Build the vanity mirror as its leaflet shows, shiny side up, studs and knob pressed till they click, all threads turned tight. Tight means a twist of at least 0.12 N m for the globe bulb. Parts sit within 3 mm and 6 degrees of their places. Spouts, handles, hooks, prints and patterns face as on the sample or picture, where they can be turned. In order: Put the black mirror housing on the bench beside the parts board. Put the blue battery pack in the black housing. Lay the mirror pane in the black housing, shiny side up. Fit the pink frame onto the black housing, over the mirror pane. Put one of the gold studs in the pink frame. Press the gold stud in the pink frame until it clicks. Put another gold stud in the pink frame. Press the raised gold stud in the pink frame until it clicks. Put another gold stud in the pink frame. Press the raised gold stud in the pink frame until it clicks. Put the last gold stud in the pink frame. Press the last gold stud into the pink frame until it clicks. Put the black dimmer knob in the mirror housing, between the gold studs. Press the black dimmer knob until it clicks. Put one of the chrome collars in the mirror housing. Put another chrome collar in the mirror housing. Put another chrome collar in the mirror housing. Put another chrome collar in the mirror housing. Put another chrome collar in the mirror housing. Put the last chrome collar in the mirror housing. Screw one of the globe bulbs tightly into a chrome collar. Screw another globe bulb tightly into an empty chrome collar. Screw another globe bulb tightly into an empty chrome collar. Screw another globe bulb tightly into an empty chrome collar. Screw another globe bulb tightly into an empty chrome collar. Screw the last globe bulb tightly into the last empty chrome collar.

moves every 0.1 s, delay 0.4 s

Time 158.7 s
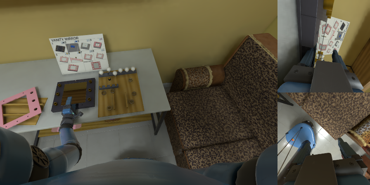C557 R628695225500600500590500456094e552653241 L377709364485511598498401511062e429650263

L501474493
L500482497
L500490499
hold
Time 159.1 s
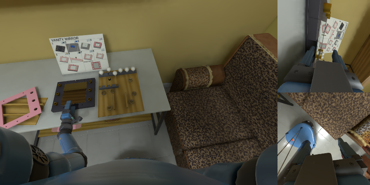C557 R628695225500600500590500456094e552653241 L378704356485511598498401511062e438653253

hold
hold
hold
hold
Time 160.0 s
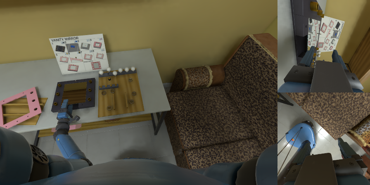C557 R628695225500600500590500456094e552653241 L378697354485511598498401511062e441653251

L501499500
L500495500
L500491500
L500489500
L500489500
L500493500
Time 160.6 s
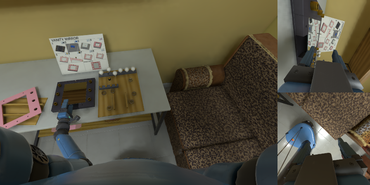C557 R628695225500600500590500456094e552653241 L378697354485511598498401511062e441653251

hold
hold
hold
B504504500
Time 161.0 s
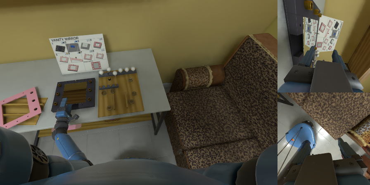C557 R628695225500600500590500456094e552653241 L378693354484511598498401511062e443653250

B510511500
B518520500
B525528500
B531534500
L497503503 B536539500
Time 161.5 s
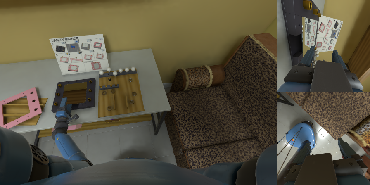C557 R628696226500600500590500456094e551654243 L378692355484510598499401510062e441653251

L499501501 B538542500
B539543501
B539542501
B537541500
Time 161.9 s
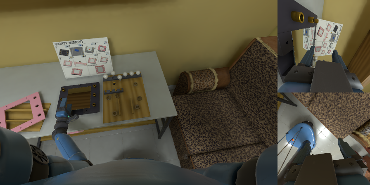C557 R628695225500600500590500456094e554654239 L378692354484511598498401510062e445653247

B533537500
B529532500
B524526500
B516518500
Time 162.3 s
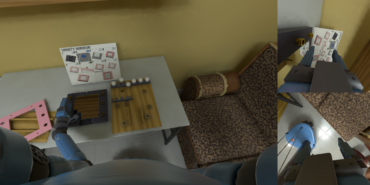C557 R628695225500600500590500456094e552653241 L378693354485511598498401511062e443653249

B508509500
hold
hold
hold
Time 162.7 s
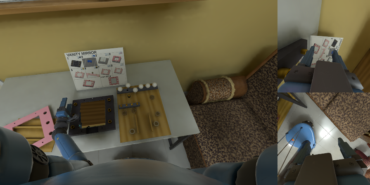C558 R629695225500600500590500456094e554653239 L379693354485511598498401511062e445653247

hold
hold
hold
hold
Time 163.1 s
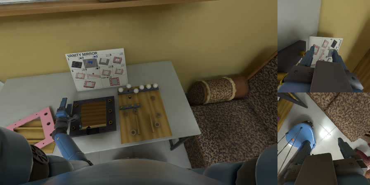C557 R628695225500600500590500456094e551653242 L378692354485511598498401510062e442653250

hold
hold
hold
L495497501501498502531
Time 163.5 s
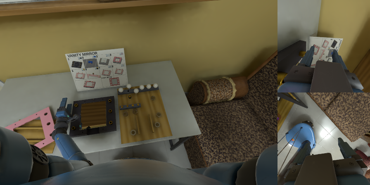C557 R629695225500600500590500456094e552653241 L379693354485511598498401511062e443653249

L487493503502496503500
L478488505504494506500
L469483505505491509500
L463482504504488510500
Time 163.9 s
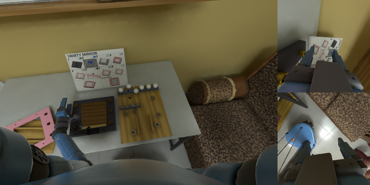C557 R628695225500600500590500456094e552653241 L377692354483510598499400510062e443653250

L459482502503486510500
L458484501500485510500
L458488499498485510500
L459492497496485509500
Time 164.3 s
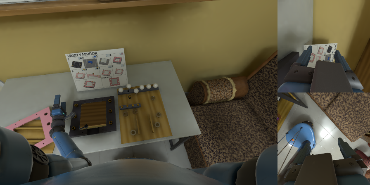C557 R628695225500600500590500456094e552653241 L367686356472502596509400505084e440653252

L460495495494485508500
L463498494491486506500
L465500493489486505500
L468503493487487505500
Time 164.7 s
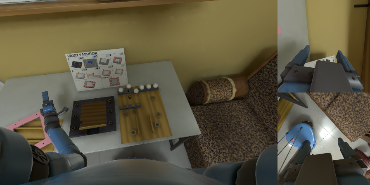C557 R628695225500600500590500456094e552653241 L346680356450497586524403510093e433651258

L471507492486489503500
L474509492485491502500
L478510492484492501500
L484508494487494500500
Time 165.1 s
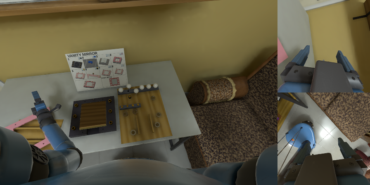C557 R628695225500600500590500456094e552653241 L330680353433504574528409531093e428650262

L491506496491497499500
L495505497492498499500
L495505497493499499500
L494506497492500499500
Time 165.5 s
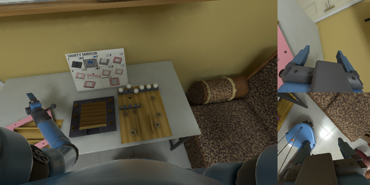C557 R628695225500600500590500456094e552653241 L321684350425518563524419553093e424648265

L492510495487500498500
L492513494483500497500
L494514493482501496500
L497514493482502496500
